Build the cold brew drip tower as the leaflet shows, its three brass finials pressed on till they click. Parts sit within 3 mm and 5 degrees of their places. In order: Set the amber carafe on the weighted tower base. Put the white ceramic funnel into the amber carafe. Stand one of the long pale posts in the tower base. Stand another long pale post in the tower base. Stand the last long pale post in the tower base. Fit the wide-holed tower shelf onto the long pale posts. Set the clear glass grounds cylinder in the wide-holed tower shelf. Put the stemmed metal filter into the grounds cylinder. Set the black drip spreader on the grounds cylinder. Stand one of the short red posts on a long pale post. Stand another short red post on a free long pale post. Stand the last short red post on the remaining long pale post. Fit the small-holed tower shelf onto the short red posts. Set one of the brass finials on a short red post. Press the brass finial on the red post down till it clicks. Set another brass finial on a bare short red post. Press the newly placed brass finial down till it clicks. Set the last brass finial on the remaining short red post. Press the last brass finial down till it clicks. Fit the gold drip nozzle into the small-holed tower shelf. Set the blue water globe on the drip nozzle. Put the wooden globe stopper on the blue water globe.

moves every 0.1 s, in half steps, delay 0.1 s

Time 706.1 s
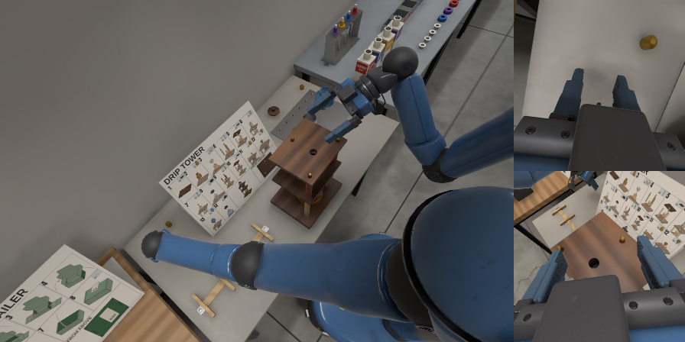C560 R523650364420553473468500595094e608679344 L387736312467591523557499582041e479654277

B518541480
B515533484
B511525488
B506515493
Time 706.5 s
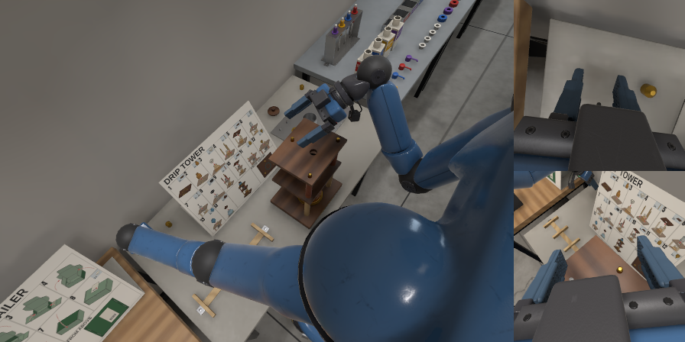C560 R508650363418553478474500596094e592679338 L370736319469592526562499578041e459654279

hold
hold
hold
hold
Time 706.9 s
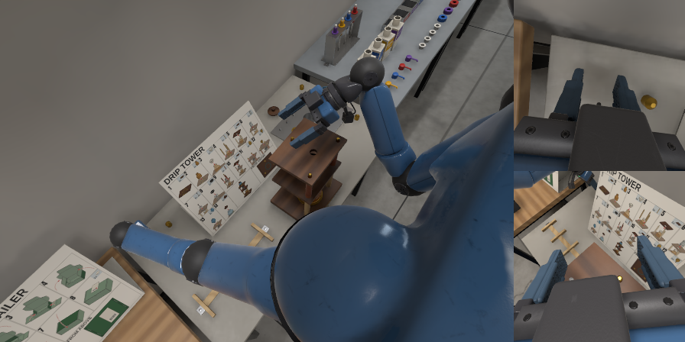C560 R505650362418553479475500597094e589679336 L367736320469592526563499578041e455654279

hold
hold
hold
hold
